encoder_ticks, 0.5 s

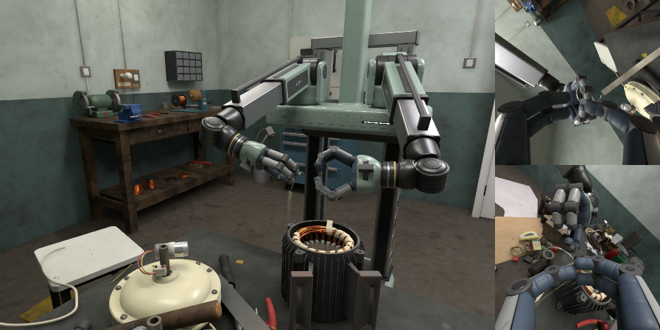R joints -2 76 236 66 -91 -56, 653 72 230, -14 91 -40, 71 37 60, 0, tips 0 -10 129, 12 4 130, -12 4 130. L joints 18 67 164 83 -95 -152, 609 98 235, 19 -98 -8, 60 18 -78, 18, tips 0 18 129, 12 -17 130, -12 -17 130. Torso joints 692. Camera 1307 350 455, -81 -52 -26, -53 85 -1
2027,2918,236,2793,1015,1410,0,0,-10,129,12,4,130,-12,4,130,2253,2813,164,2992,971,318,18,0,18,129,12,-17,130,-12,-17,130,692

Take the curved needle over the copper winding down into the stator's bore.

2027,2917,236,2794,1015,1409,0,0,-7,127,12,2,129,-12,2,129,2220,2789,155,3053,1018,374,18,0,18,129,12,-17,131,-12,-17,131,692
